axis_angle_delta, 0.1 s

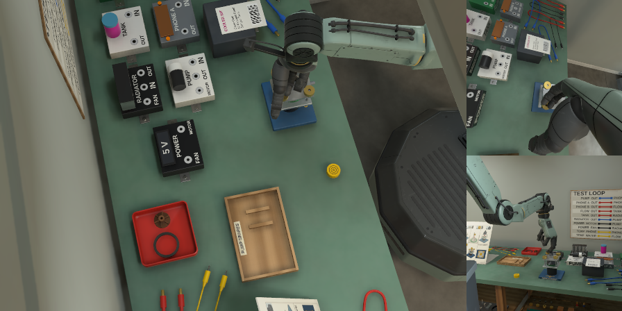R 592 -313 173, 41 35 -85, -63 -57 -53, 77, tips 19 7 149, 30 102 150, 8 104 149, -14 48 80. Base. Camera 1046 186 1591, -20 -29 -94, -84 54 1

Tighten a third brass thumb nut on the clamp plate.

position: 0.6 -0.8 -0.5; rotation: 0.05 -0.02 -1.00 19.0; gripper: 8.2; thumb: 0.0 0.0 0.0; index: 0.1 0.8 0.0; middle: 0.0 0.2 0.0; ring: 0.0 0.0 0.0
base: 0.0 0.0 0.0
